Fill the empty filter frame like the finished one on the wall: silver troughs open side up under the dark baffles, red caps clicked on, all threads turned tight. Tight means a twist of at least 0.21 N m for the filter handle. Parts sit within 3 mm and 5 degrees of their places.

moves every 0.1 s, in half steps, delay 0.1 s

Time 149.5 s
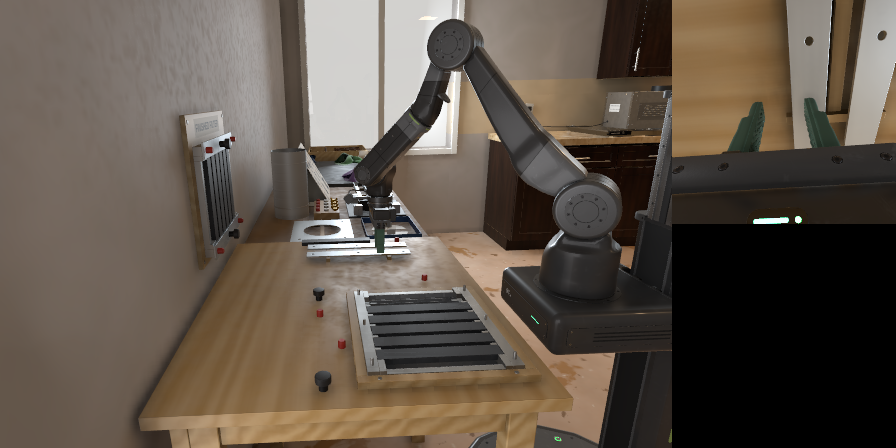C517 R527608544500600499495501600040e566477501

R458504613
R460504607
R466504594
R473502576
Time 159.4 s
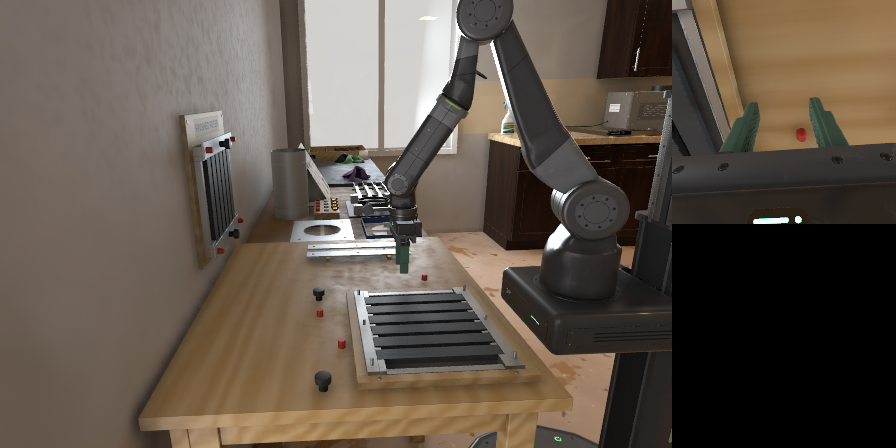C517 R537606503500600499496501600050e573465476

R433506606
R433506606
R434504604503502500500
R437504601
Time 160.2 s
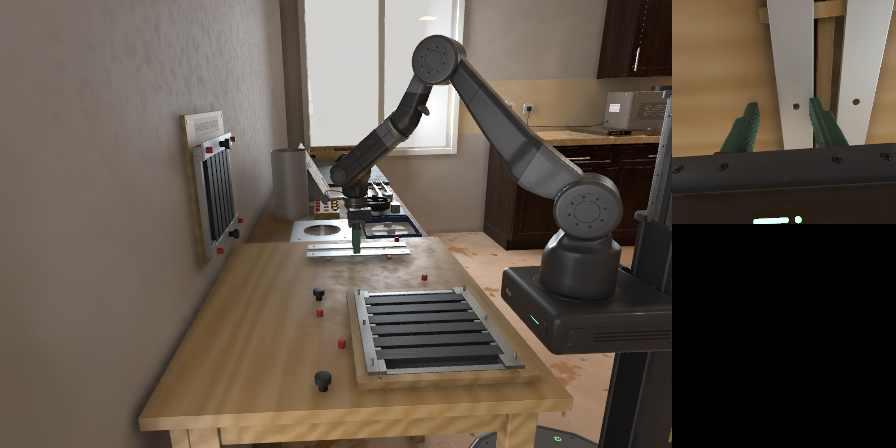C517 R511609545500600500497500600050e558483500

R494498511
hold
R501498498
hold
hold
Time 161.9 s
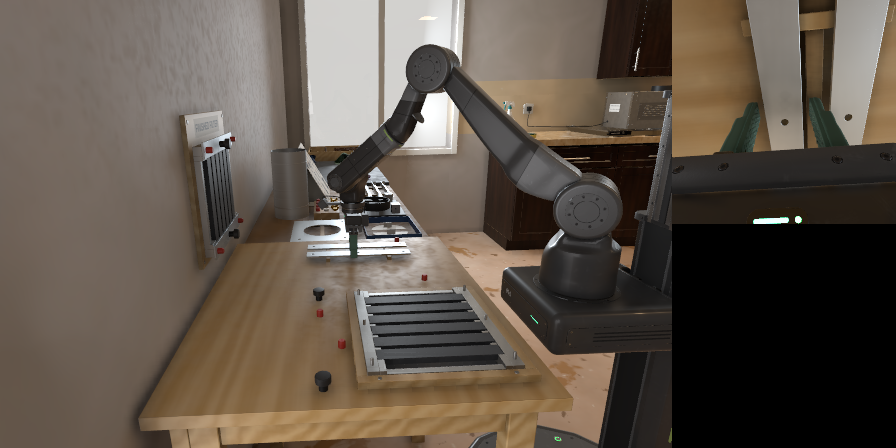C517 R509613547500600500497500600050e556487502

R503498500500500500460
R501498498500500500460
R501498498500500500460
hold
R501498498500500500460
R501498498500500500490
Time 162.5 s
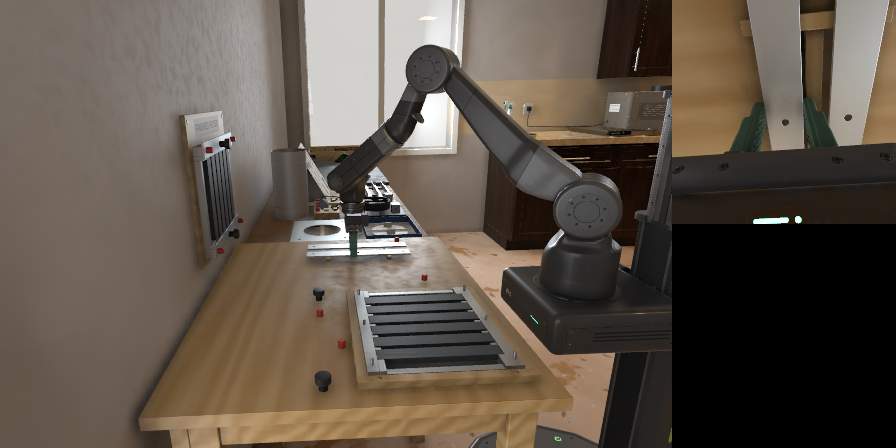C517 R509613547500600500497500600037e555487503

R503498497500500500490
R503498497500500500490
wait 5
R503488500
R503474497
R502458491500504500500
R501450480500508500500
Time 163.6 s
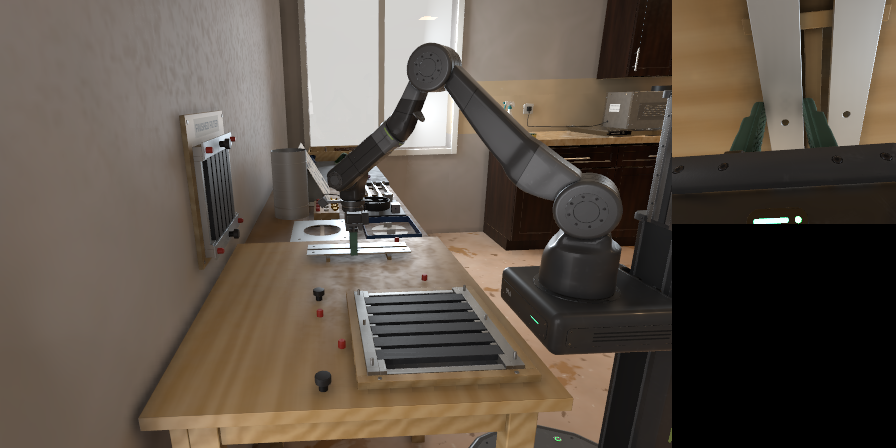C517 R510611547500600500497500600037e557486502

R499464457500518500500
R498482431500528500500
R497494404500540500500
R495496387500548500500
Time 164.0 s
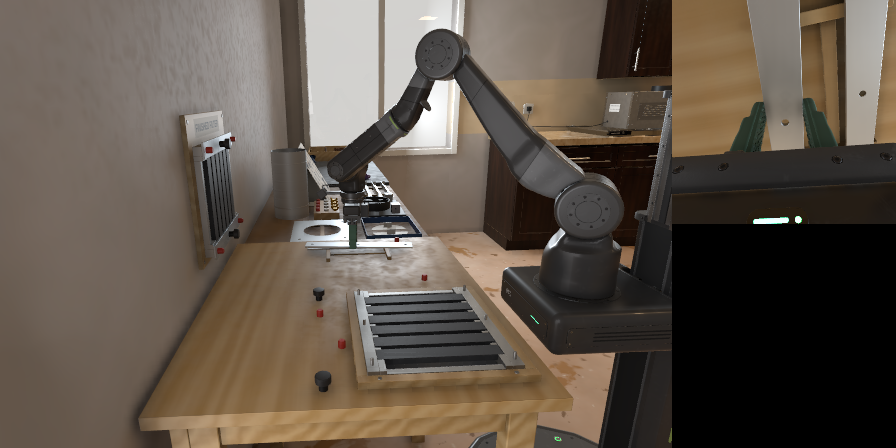C517 R509604538500600500511500599037e559480495

R494498378500550500500
R496498377500552500500
R496498377499554502500
R494498376499554502500
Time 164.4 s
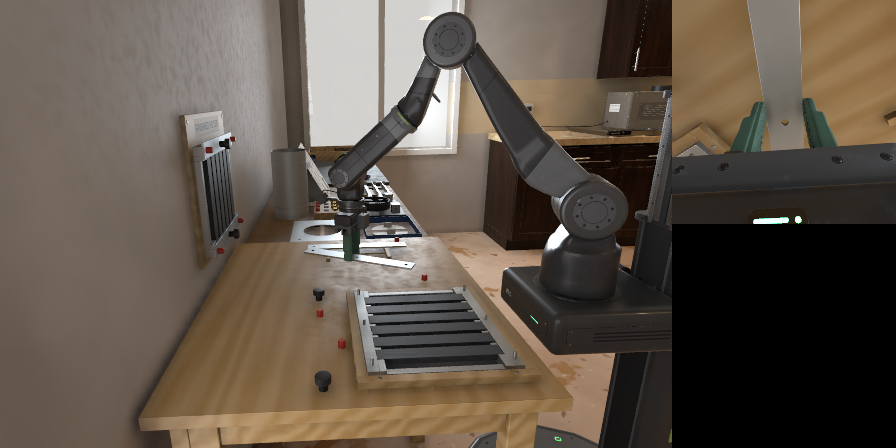C517 R508604512500600501547499588037e560475481

R494498376500554500500
R493498377498552499500
R494500378497552500500
R494500378499554502500
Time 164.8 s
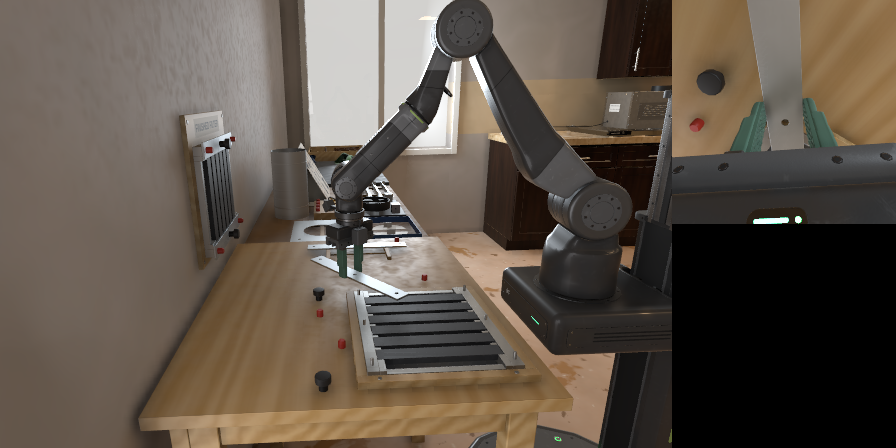C517 R506604485500600501579499562037e560472465

R494498378499552502500
R496498382499550502500
R496498398499544502500
R495498418498536499500
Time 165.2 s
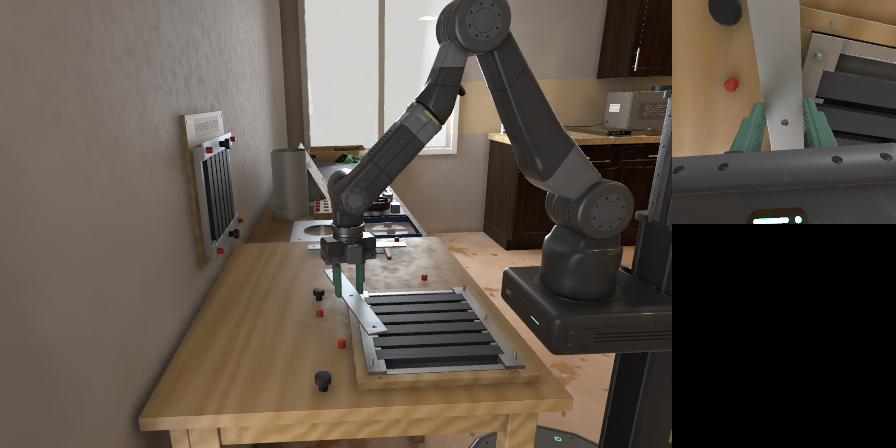C517 R505604458500600501597500526037e561472451

R496498445498524499500
R500498469499514502500
R502498486499508502500
hold
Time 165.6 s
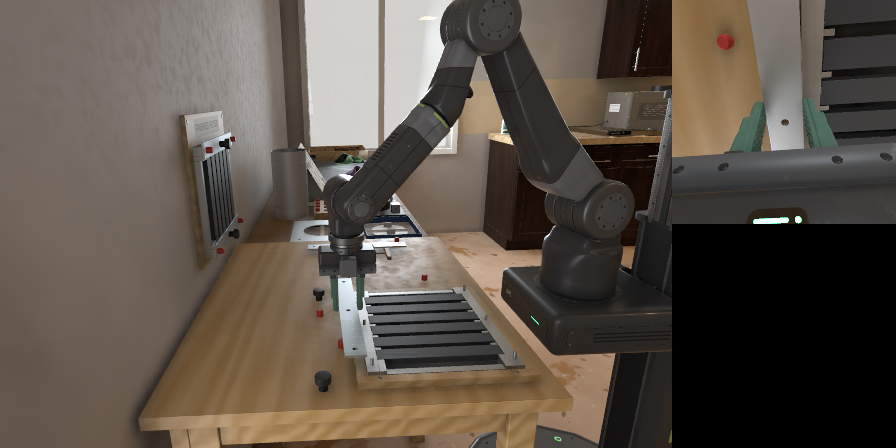C517 R504604445500600500600500506037e562473444

hold
hold
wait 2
R500498503
hold
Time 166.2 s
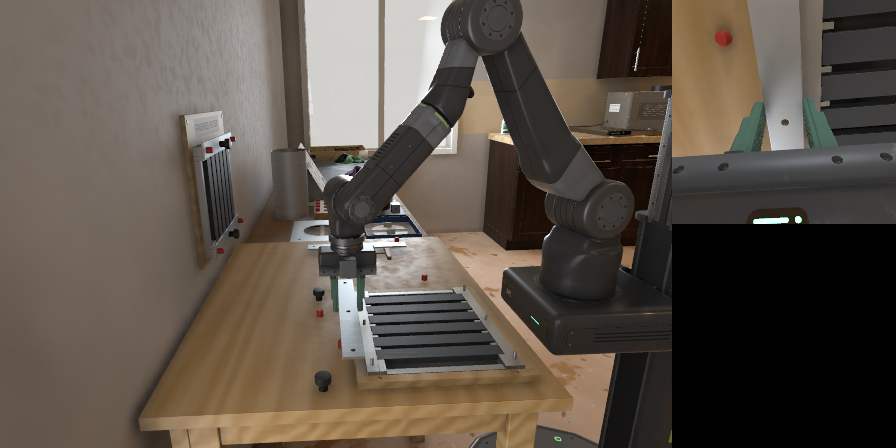C517 R504604444500600500600500505037e562473443

R500498503
hold
hold
R514500502
R529502503
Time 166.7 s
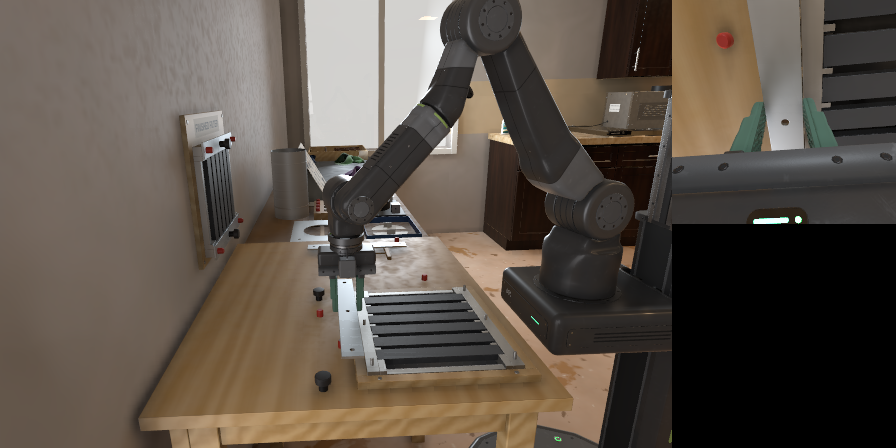C517 R504604445500600500600500505037e562473444

R538504501
R541508500
R527514502
R512518502
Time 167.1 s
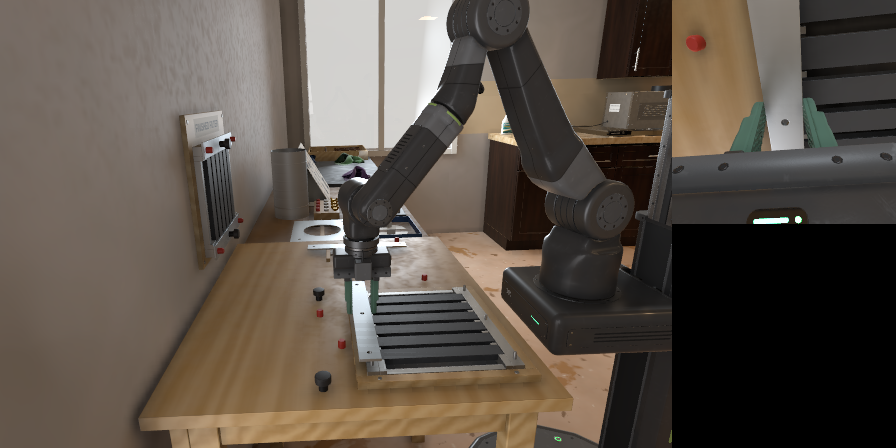C517 R512606445500600500600500505037e564471443

R503520500
R502518501
hold
hold
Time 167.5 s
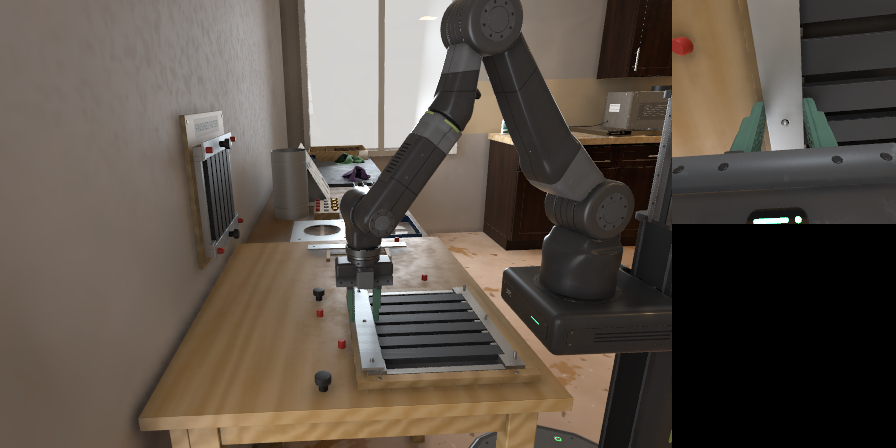C517 R512611445500600500600500505037e562473443

R503498500
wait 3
R502498501500500500510
R502498501500500500509
hold
hold
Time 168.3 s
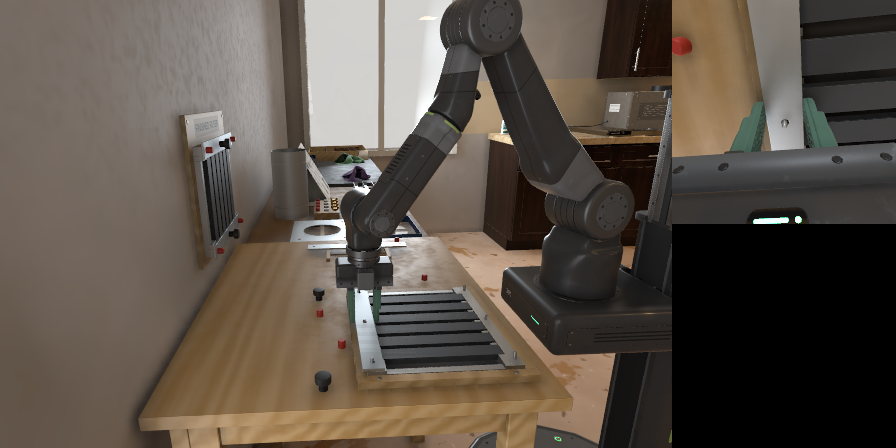C517 R512611445500600500600500505037e562473442

hold
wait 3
R502488501
R503476503
R504468508500502500500
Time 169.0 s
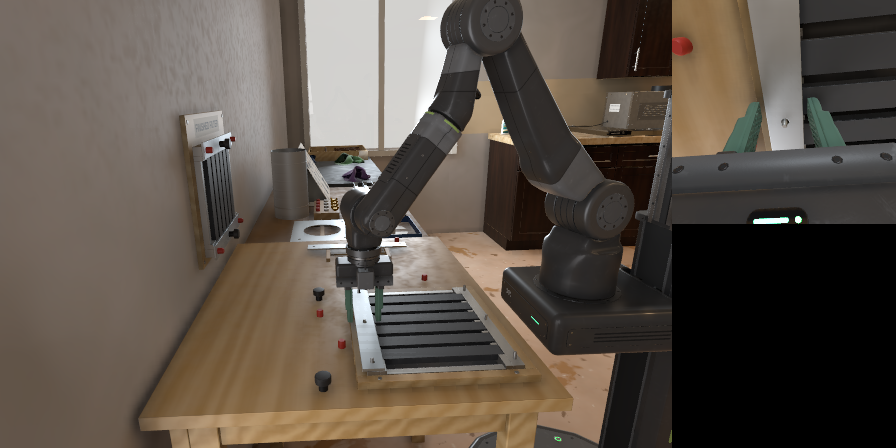C517 R512610445500600500600500505046e562473443

R505468519500508500500
R503480544500518500500
R504496571500526500504
R505502595500536500500
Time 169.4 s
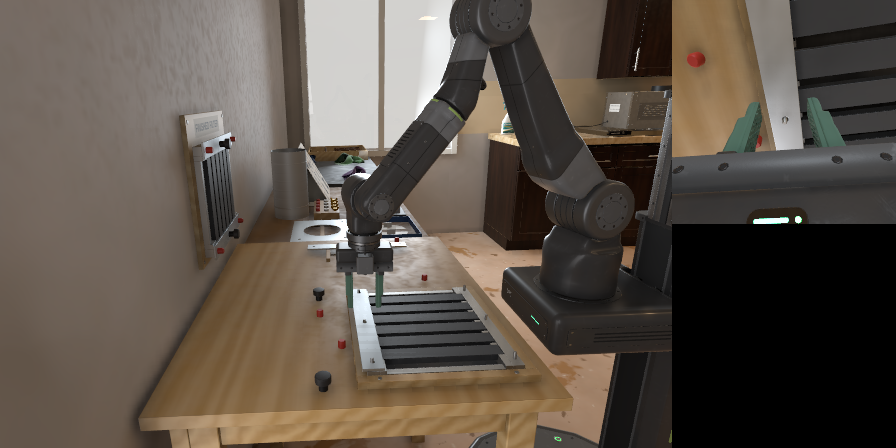C517 R513604450500600500600500498046e566469446

R505504613500542500500
R506504622502546501500
R506504624502548501500
R506502624500548500500
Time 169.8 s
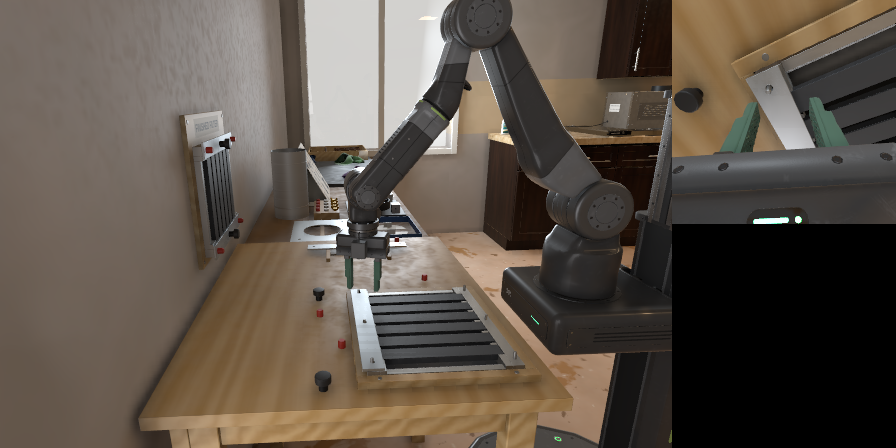C517 R514605474500600500595500468050e564470459

R505504626500548500500
R505504626502548501500
R506504624503548500500
R506502624503548500500
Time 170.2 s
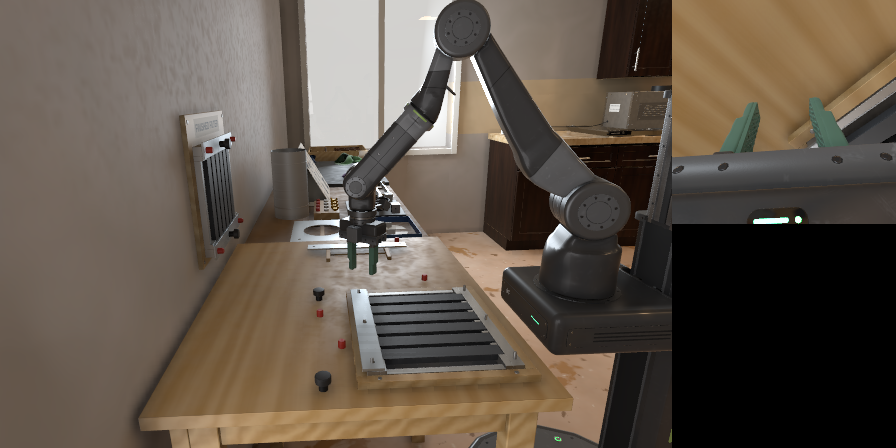C517 R514606502500600499576500435050e562472476

R505504626500548500500
R503504625500548500500
R504504623503548500500
R506502622503548500500
